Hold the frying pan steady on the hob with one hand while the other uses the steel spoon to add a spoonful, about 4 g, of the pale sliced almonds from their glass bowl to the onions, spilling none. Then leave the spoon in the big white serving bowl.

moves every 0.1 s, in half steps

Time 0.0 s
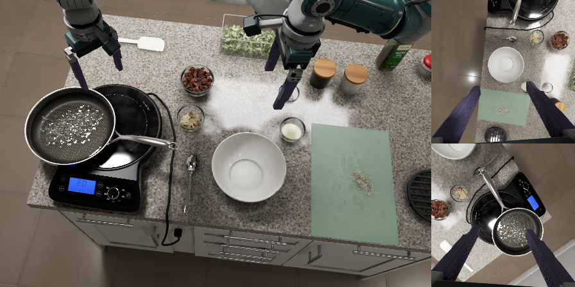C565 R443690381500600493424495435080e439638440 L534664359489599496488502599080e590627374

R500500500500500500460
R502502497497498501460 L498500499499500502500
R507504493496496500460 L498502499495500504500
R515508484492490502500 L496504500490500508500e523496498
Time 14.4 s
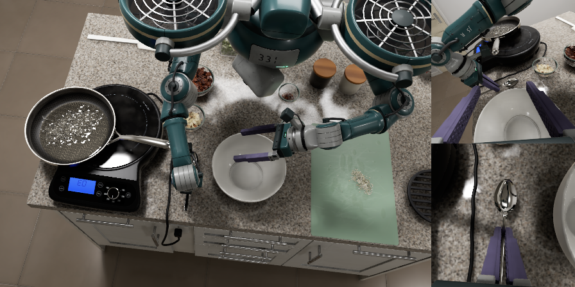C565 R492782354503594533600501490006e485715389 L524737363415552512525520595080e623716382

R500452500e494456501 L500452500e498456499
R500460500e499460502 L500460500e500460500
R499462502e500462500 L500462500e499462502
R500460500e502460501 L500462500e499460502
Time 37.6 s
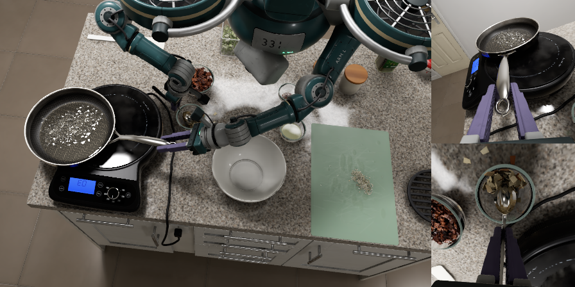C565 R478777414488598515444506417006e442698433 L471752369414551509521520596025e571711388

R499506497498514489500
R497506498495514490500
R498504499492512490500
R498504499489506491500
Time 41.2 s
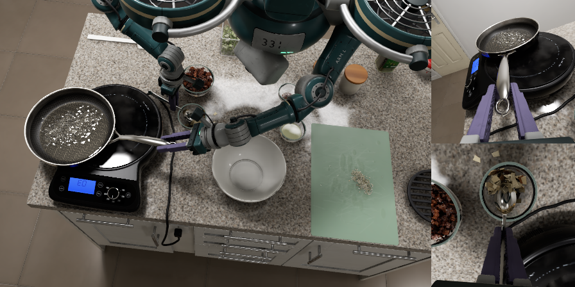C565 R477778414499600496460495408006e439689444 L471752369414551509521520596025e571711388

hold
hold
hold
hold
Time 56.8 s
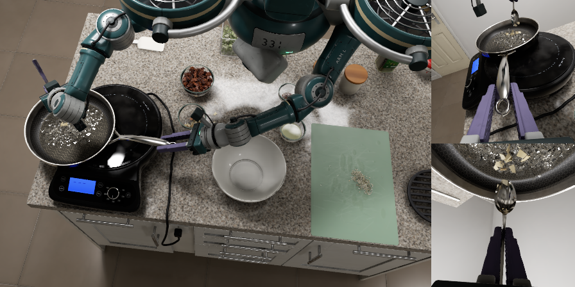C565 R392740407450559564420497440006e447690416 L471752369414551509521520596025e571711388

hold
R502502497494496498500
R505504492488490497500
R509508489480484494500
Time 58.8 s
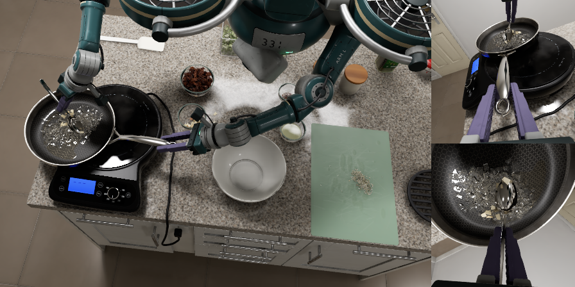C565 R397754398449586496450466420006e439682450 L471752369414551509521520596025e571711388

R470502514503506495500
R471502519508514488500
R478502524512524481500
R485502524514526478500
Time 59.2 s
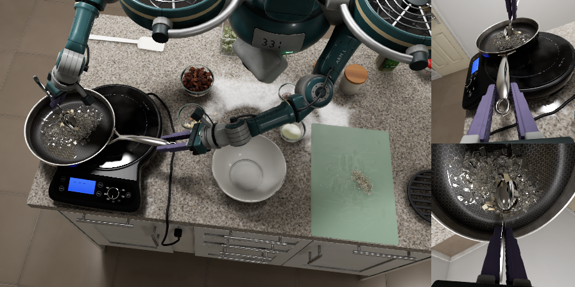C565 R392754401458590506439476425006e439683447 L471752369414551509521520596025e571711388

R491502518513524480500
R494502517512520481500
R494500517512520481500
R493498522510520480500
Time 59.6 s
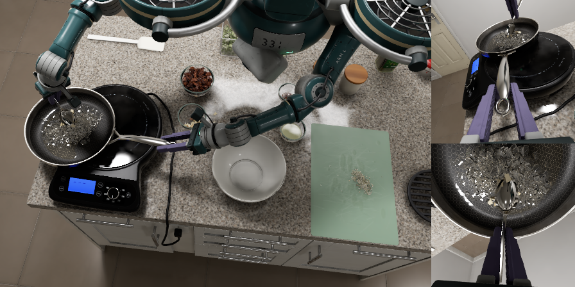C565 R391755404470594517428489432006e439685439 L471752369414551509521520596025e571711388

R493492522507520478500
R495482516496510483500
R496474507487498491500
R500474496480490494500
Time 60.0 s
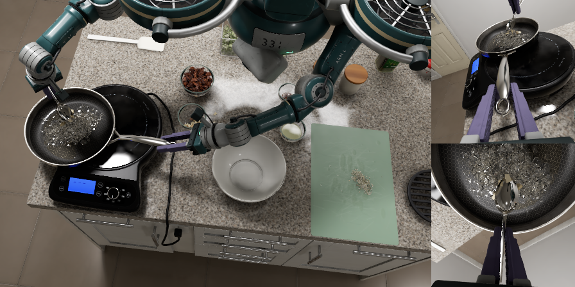C565 R390751407481597516423496436006e440685436 L471752369414551509521520596025e571711389

R508480484479490492500
R516488472478494486500
R520492465479496484500
R518494469483496486500
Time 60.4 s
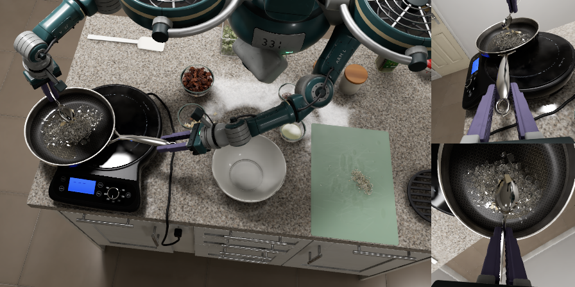C565 R393749402490599502425494434006e439684439 L471752369414551509521520596025e571711388

R514496474488496490500
R510498485493498493500
hold
hold
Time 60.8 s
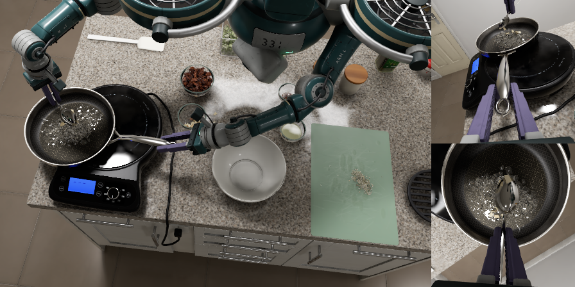C565 R395748400494600497426494433006e439684439 L471752369414551509521520596025e571711388

hold
hold
hold
R507506497502508501500
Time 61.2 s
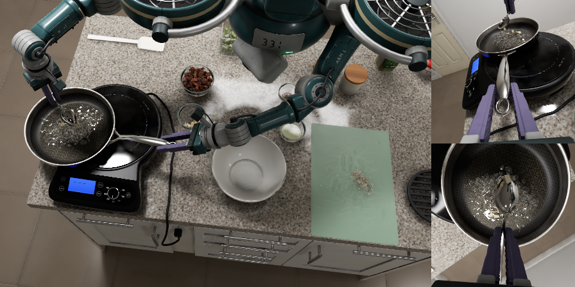C565 R395748400494600498426494433006e439684439 L471752369414551509521520596025e571711388

R516512494505516503500
R528518489510526506500
R536522488513532509500
R540524485513536509500
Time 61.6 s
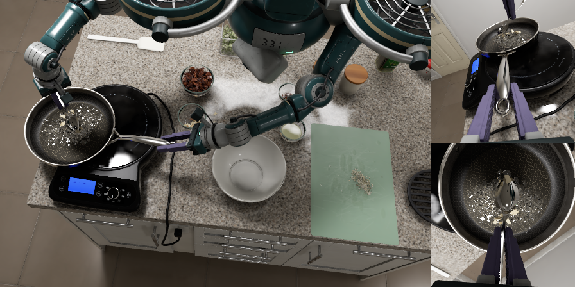C565 R400752398489599506416494447006e439684439 L471752369414551509521520596025e571711389

R540526483512534508500
R530526486510528506500
R519524493508518503500
R508522503
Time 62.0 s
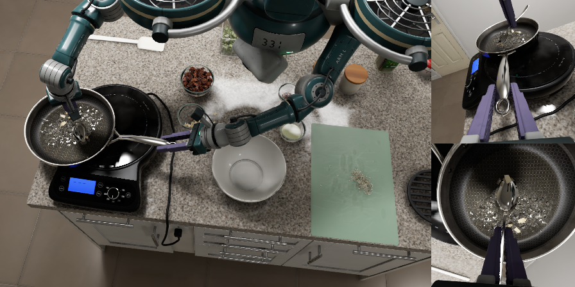C565 R406757396488598514408494461006e440686435 L471752369414551509521520596025e571711389

R499518509500502500500
R494514517
R490508522
R490506527
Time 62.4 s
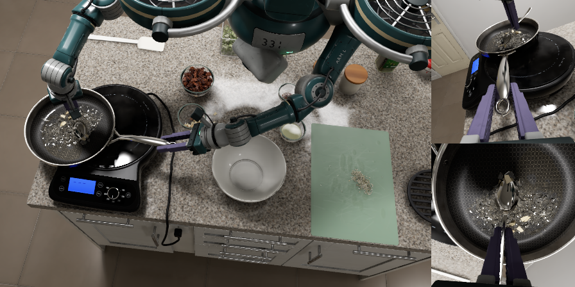C565 R405760399487598514408494461006e440686437 L471752369414551509521520596025e571711388

R489504529502500501500
R489502529503500502500
R490500527506500502500
R489496524510500504500
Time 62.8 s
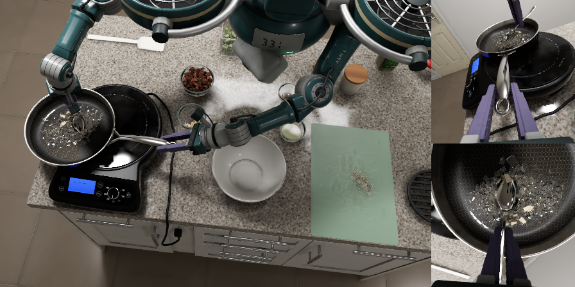C565 R403760404487598515408494461006e439685440 L471752369414551509521520596025e571711388

R490492520516498505500
R491484511524496511500
R494478501532494513500
R496474495535494515500
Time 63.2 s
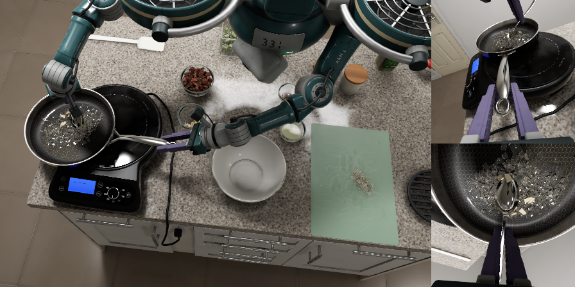C565 R401757406479593530410494457006e440686436 L471752369414551509521520596025e571711388

R497474493535494515500
R497476493535492515500
R497476493535490515500
R496476491533486516500
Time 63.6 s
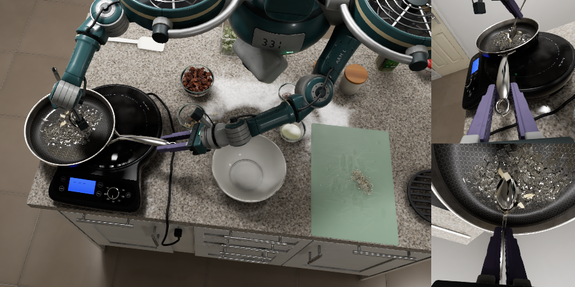C565 R401752405468581549413495451006e442689426 L471752369414551509521520596025e571711388

R496472488528486516500
R499466483523486512500
R501458479518488509500
R503460481513490509500
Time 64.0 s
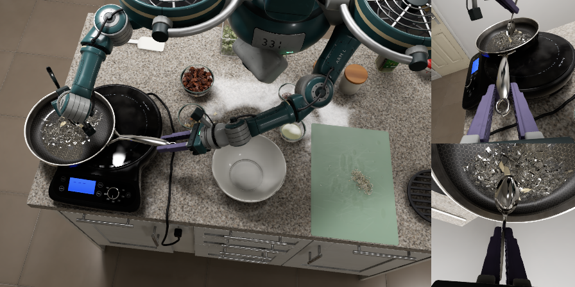C565 R401745402457571556418496443006e445690419 L471752369414551509521520596025e571711389

R502470485510492506500
R501484491
R500492496
hold
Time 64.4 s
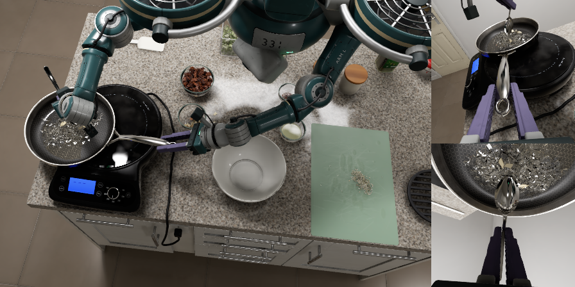C565 R401742401454568558420496440006e446689417 L471752369414551509521520596025e571711388

hold
hold
hold
hold
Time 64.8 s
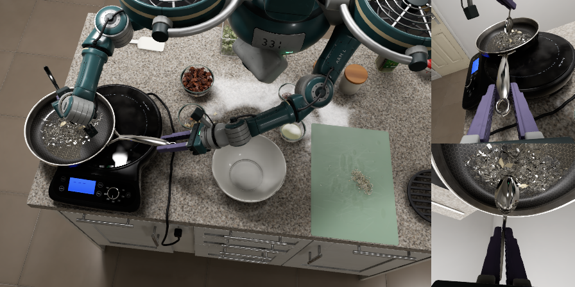C565 R401742401454568558420496440006e446689417 L471752369414551509521520596025e571711388

hold
hold
hold
hold
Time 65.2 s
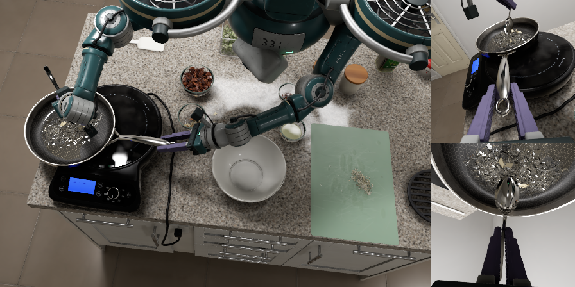C565 R401742401454568558420496440006e446689417 L471752369414551509521520596025e571711388

hold
hold
hold
hold
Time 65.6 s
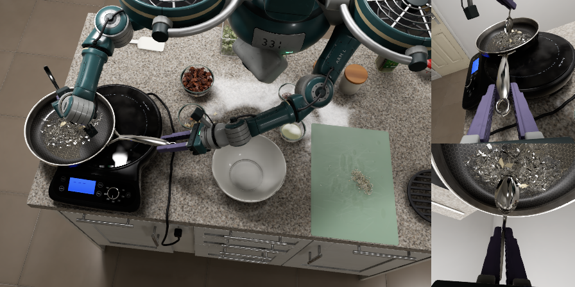C565 R401742401454568558420496440006e446689417 L471752369414551509521520596025e571711388

hold
hold
hold
hold
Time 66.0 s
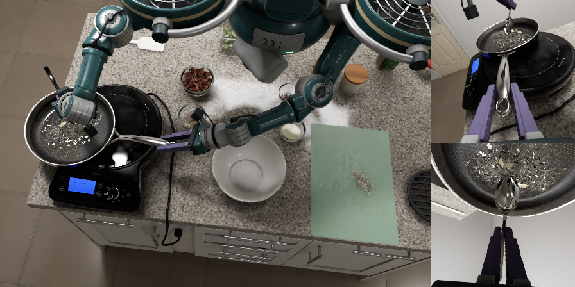C565 R401742401454568558420496440006e446689417 L471752369414551509521520596025e571711388

hold
hold
hold
hold
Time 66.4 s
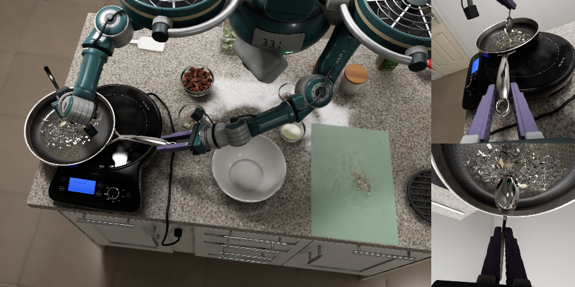C565 R401742401454568558420496440006e446689417 L471752369414551509521520596025e571711388

hold
hold
R501500503495498497500
R500500504490498494500
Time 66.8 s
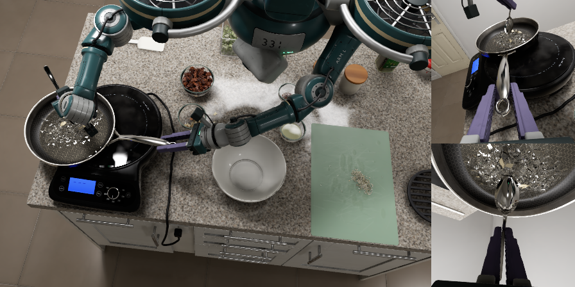C565 R401742401455569556420496440006e446689418 L471752369414551509521520596025e571711389

R502502508480498487500
R504504509473500483500
R504504512468500480500
R504504512467498477500
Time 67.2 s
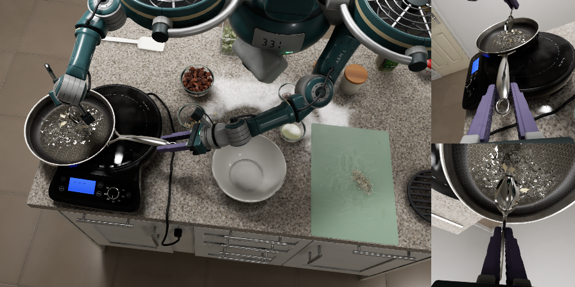C565 R402743403463583543420495440006e441686428 L471752369414551509521520596025e571711388

R505506510467498477500
R508508510466498476500
R510510506465498477500
R510510504465498477500
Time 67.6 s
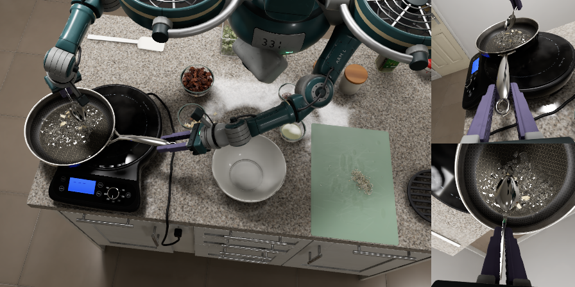C565 R403745405476595522420494440006e439683441 L471752369414551509521520596025e571711388

R511510502467498477500
R509510501469498478500
R509506501475500484500
R504504500483500489500
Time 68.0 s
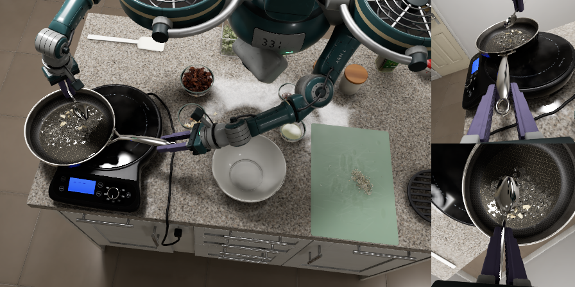C565 R405746405488599505420494440006e439681450 L471752369414551509521520596025e571711388

R503502499492500495500
hold
R500500500
hold
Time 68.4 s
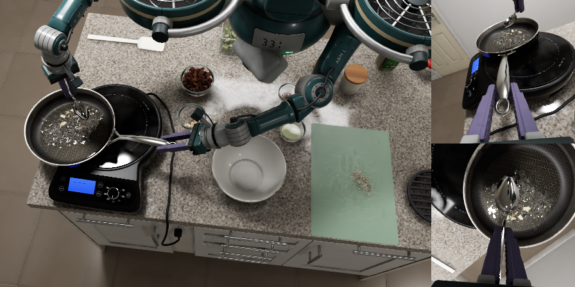C565 R405747405491600502420493441006e439681451 L471752369414551509521520596025e571711388

hold
L498500496502496501531
hold
hold
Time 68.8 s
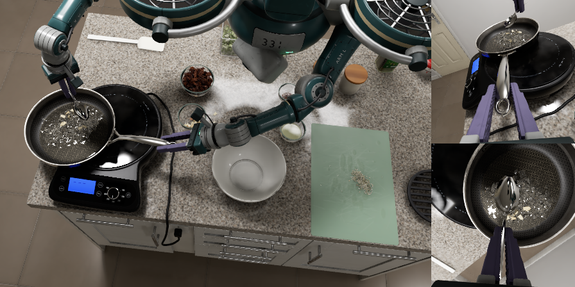C565 R405747405490600502420493441006e439681451 L471752368414550508521520596031e571711389

hold
L500502500
L500502500500498500500
hold
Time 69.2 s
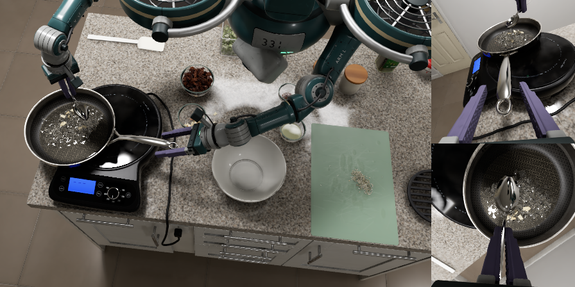C565 R405747405490600502420493441006e439681451 L471752368414550507519520596056e571711389

hold
hold
R502500501
R506498502
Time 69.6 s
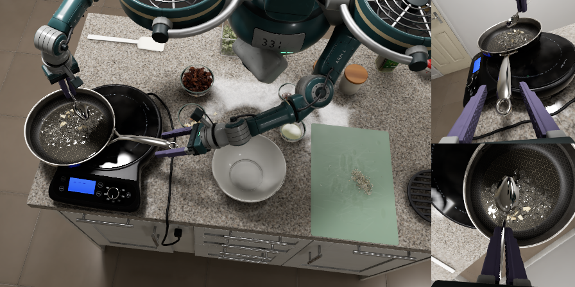C565 R405747405490600502420493441006e439681451 L471752368414550507519520596056e571711389

R515494502498502499500
R524492503498504499500 L503498499
R532488506 L508492498
R539486506499504497500 L521484497
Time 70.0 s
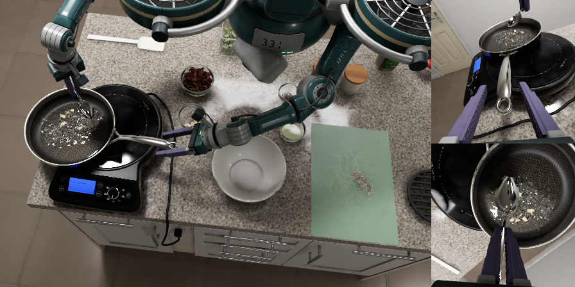C565 R410745406490600501419493442006e440680454 L472751368414550507519520596056e572711388

R543484506498506496500 L535472496
R547484504498508496500e506500525 L552464493500498500500
R553484503497508498500e507502526 L566458490503496499500
R566484497498506499500 L577462487506490499500
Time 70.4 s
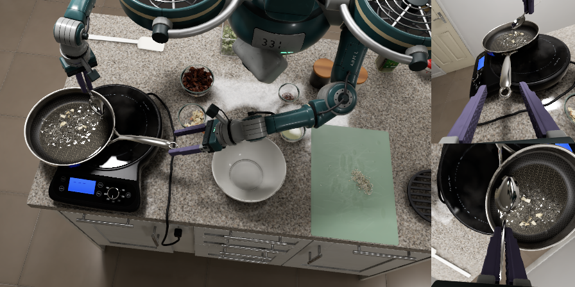C565 R419742407492600500416493446006e441679459 L482744366414550505517519597056e584709382

R580484489501506498500 L585470483509482496500
R596482480503508499500 L592480478512474496500
R608482472503510499500 L600486474515468495500
R615482469501510498500 L603492473516464494500
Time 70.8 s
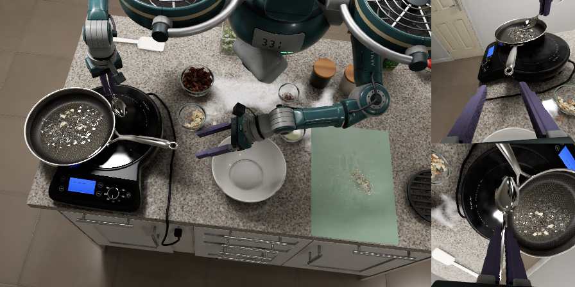C565 R438738403491600501413493451006e441679459 L500740363415553494500511599056e602706379

R618482468501508498500 L604492471518462495500
R618482468501508498500 L605496470516462494500
R616482467503508499500 L607498466515462495500
R615486464503510499500 L611502464512462493500
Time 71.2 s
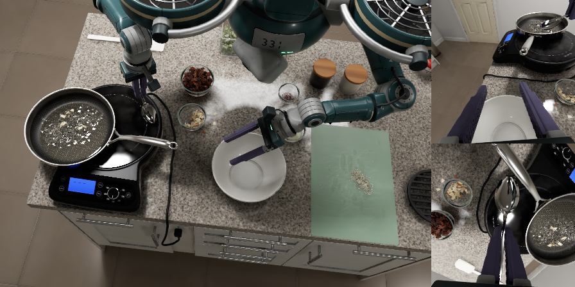C565 R460735398491600503411493455006e439680447 L520739357420556479476502597056e620706383

R615492464504510500500 L615506462509460494500
R615504462507510500500e517510369 L618510459507460493500
R610514461509510501500 L620512458507460493500
R606522456511510502500 L623514455505460492500
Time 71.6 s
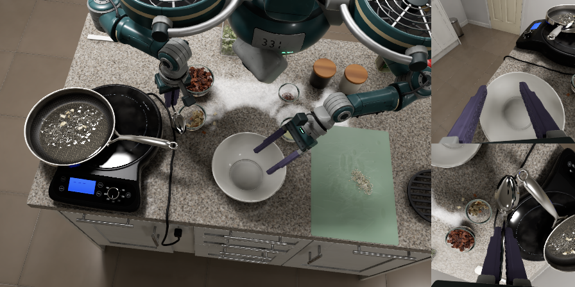C565 R481736391490599508408494461006e443682424 L543741350430561462451499587056e635705392

R609526456512510503500e567512372 L625514456505458492500e564472548
R607528454512512503500e579506384 L622514457504460493500
R607528452511512502500e586502398 L622512457504460493500
R606530453511512502500e595496411 L617510461504462493500
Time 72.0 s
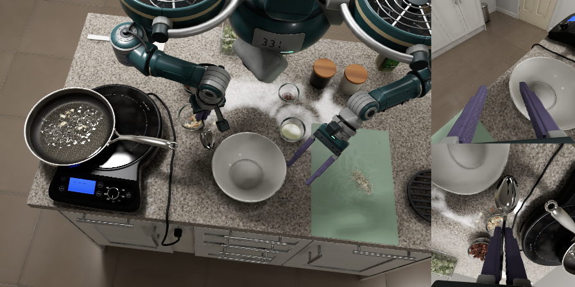C565 R502741383488598518406494467006e458684401 L566743343445565448430499572056e646699401

R604530452511510502500e602498422 L607510466504464493500
R602530451511510502500 L587508472502472494500
R598534454511510502500 L561508479502480494500
R592542459511508502500 L536504488502488497500
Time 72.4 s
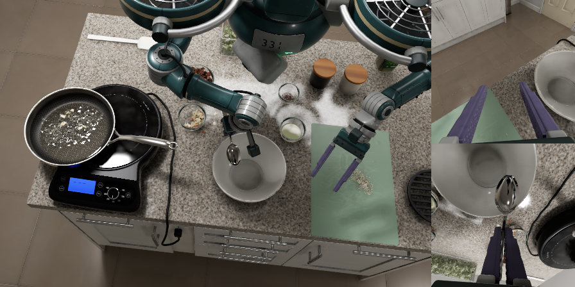C565 R521747375486595527404494473006e478685388 L581745338457568441419500559056e651696408

R580552463511508502500
R563560471509506501500 L503500499500498500500
R544568479507506500500
R527574487
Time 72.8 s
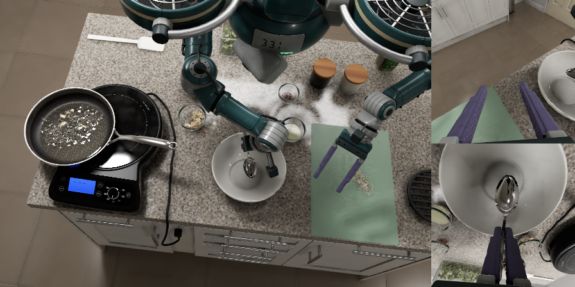C565 R533759371486593534403494476006e497692385 L583745338458568440418500557056e651695408

R513578491 L500500500
R503574495
R499566497
R498552499
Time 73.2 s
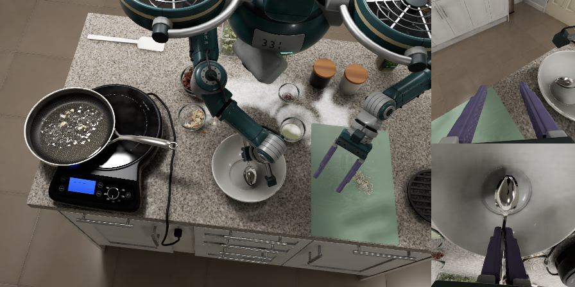C565 R533772370487593534403495477006e503699387 L583745338458568440418500557056e651695408

R500538500
R499524497
R499514497
hold
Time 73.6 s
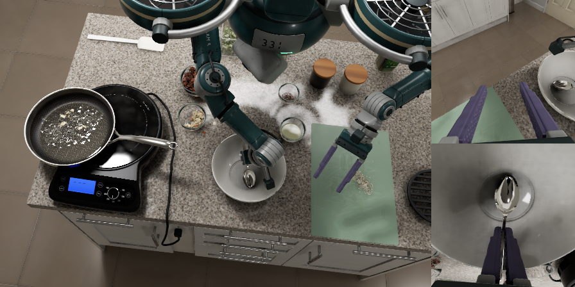C565 R534777370487593534403495477006e506702388 L583745338458568440418500557056e651695408

R500504500
hold
hold
R500500500
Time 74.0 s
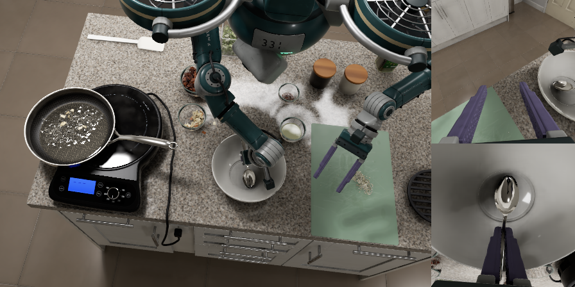C565 R533777370487593534403495477006e506702388 L583745338458568440418500557056e651695408

hold
hold
hold
L501500503
